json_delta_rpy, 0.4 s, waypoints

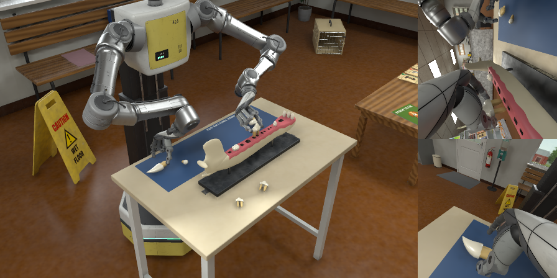R 365 -267 49, 8 -31 -95, -100 -7 -7, 42, tips 12 10 134, 16 91 135, 7 47 80, -11 43 71. L 603 43 169, 83 -10 -54, 8 100 -5, 25, tips 14 -20 134, 17 -75 135, 7 -48 69, -11 -46 61. Base. Camera 1480 -1031 1064, -60 56 -57, 69 72 -1

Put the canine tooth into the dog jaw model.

{"right": {"position": {"x": 4.2, "y": -3.2, "z": -11.9}, "rotation": {"roll": 0.5, "pitch": 0.5, "yaw": 0.4}, "grip": 0.35, "thumb": {"thumb_x": 0.5, "thumb_y": 2.5, "thumb_z": 0.0}, "index": {"index_x": 0.0, "index_y": -6.5, "index_z": 0.0}, "middle": {"middle_x": -0.4, "middle_y": 0.0, "middle_z": -0.3}, "ring": {"ring_x": 0.0, "ring_y": 0.2, "ring_z": 0.0}}, "left": {"position": {"x": -0.4, "y": 0.1, "z": -3.4}, "rotation": {"roll": 0.3, "pitch": 0.4, "yaw": 0.5}, "grip": 0.10, "thumb": {"thumb_x": -0.9, "thumb_y": -6.2, "thumb_z": -0.9}, "index": {"index_x": 0.7, "index_y": 5.8, "index_z": -1.1}, "middle": {"middle_x": 0.0, "middle_y": 0.4, "middle_z": 2.4}, "ring": {"ring_x": 0.0, "ring_y": 0.6, "ring_z": 2.4}}}
